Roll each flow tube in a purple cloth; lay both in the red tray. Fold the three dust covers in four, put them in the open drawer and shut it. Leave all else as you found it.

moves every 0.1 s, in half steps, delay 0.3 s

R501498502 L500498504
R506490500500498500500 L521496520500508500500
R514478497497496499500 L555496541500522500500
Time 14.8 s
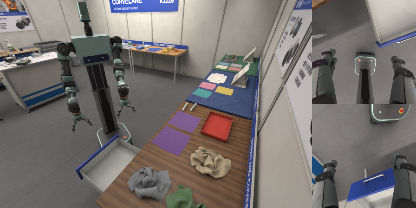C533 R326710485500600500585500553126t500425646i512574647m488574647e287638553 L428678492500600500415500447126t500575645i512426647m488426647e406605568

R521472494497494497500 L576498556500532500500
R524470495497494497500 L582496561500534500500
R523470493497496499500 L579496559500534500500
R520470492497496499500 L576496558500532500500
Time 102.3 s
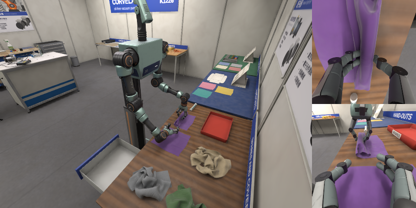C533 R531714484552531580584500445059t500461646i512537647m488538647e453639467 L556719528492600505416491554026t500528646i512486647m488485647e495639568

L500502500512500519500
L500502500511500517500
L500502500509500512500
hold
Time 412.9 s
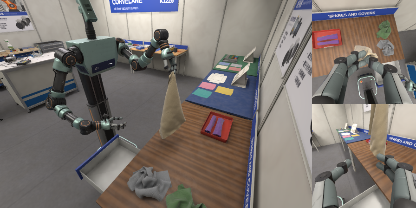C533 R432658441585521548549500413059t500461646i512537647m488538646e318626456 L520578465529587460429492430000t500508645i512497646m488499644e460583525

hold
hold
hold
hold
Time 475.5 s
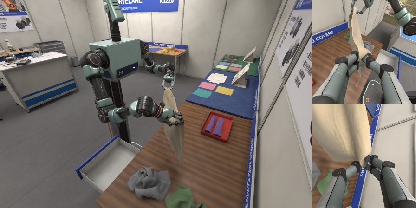C533 R525620393575562523565424491000t500494646i512504646m488504647e422622417 L514621486485545412401488510000t500502645i512496648m488498646e484617604

hold
hold
hold
hold
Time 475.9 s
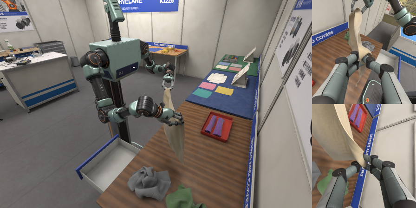C533 R525620392575562522565424491000t500494646i512504646m488504647e422622417 L514621486485545412401488510000t500502645i512496648m488498646e484617604

hold
hold
hold
hold
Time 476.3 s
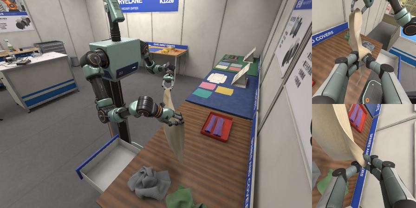C533 R525620392575562522565424491000t500494646i512504646m488504647e422622417 L514621486485545412401488510000t500502645i512496648m488498646e484617603

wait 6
R509510501502500499500 L510508505502498499500
R522520502 L522518507504496499500
R527522504503500501500 L528524506504496499500
R528522506 L528524506504498499500
R527522504 L526522505504498499500
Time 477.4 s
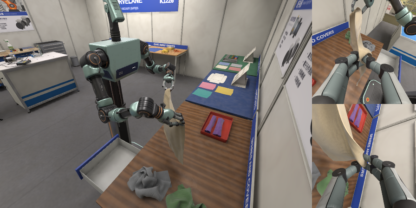C533 R526622393575561523565424490000t500494646i512504646m488504647e422622417 L516622487486546412401488509000t500502645i512496648m488498646e485617604

R526522505502500499500 L524522506506496498500
R525522503503500501500 L524522506506496498500
R525522503 L526522505504496499500
R525522503 L527522504504496499500
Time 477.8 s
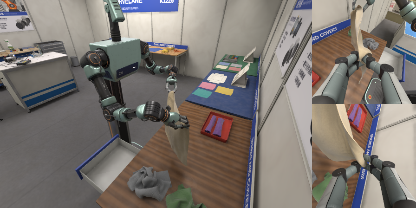C533 R533628393575562524565425489000t500494646i512504646m488504647e428622421 L523628488489549414401489507000t500502645i512496648m488498646e485618602

R525522503503500501500 L526522505506496498500
R514512503 L514512503
hold
hold
